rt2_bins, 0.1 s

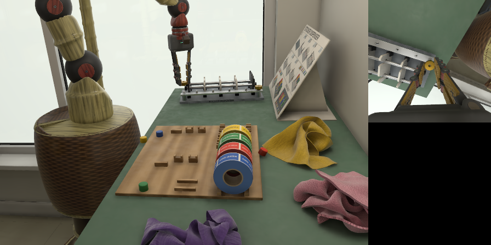R 333 226 100, 0 0 -100, -85 -53 0, 27. Camera 690 -1101 450, -25 90 -36, 97 24 -7

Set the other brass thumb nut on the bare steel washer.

0 128 128 124 128 128 128 255
